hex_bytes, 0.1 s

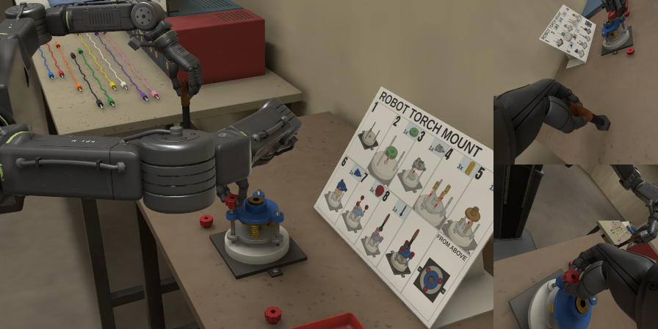R -40 584 996, -1 100 0, -73 -1 69, 20, tips 13 21 104, 20 54 105, 5 53 105, -8 36 47, -18 35 43. L -160 525 1407, 0 100 0, -90 0 43, 15, tips 13 -24 104, 18 -53 106, 3 -50 105, -10 -45 102, -23 -46 92. Base. Camera 715, -1 46 89, 100 2 0

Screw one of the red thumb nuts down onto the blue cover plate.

7FC802810800800800EEA800800800800800800800800800800800800800800800800800800800800800FFE7F0802801800800800800800800800800800800800800800800800
